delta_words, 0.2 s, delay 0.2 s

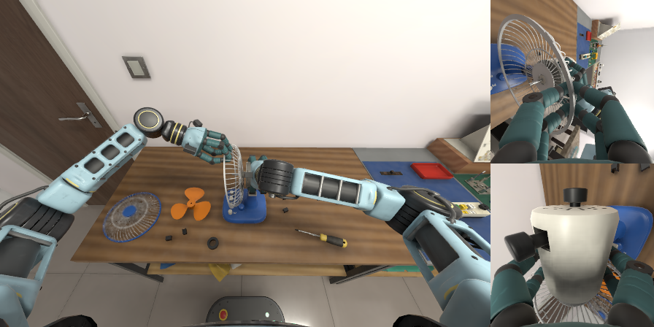R 35 443 362, -14 75 65, -1 65 -76, 81, tips 19 -46 131, 19 51 131, -19 51 132, -19 -47 132. L -53 347 365, 88 47 -2, 47 -88 -1, 0, tips 19 4 129, 19 -7 131, -19 -7 131, -19 5 130. Base. Head 0 47. Camera 680, 0 73 68, 100 0 0

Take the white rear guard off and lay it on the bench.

R up 1 near 1 tipaway 0 close 15t500539492i499439481m499435480r499560480 L left 4 up 3 near 1 tipaway 0t499475483i500540464m500541463r500463467 B500500500
